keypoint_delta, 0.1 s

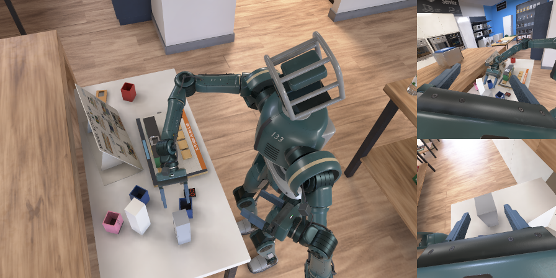R -98 1186 591, 19 63 -75, -97 1 -24, 76. L 152 904 449, -80 7 60, 57 42 71, 110. Base. Camera 1411, 2 80 60, 100 -2 0

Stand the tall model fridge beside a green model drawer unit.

R498498483511500508515499495 L500500500 B500500500
